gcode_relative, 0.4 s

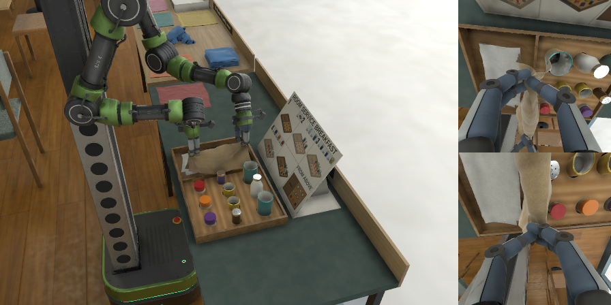R 233 -174 158, 0 -1 -100, 5 -100 1, 0, tips 0 -5 141, 12 -4 145, -12 8 143. L 426 -173 159, 0 1 -100, 5 -100 -1, 0, tips 0 -5 142, 12 -15 146, -12 -17 144. Base. Camera 105 -1379 1135, 17 76 -63, 98 -22 -1

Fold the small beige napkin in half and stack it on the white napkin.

T1 G91 G1 X1.1 Y-4.2 Z-6.3
T2 G91 G1 X0.3 Y-4.4 Z-7.7
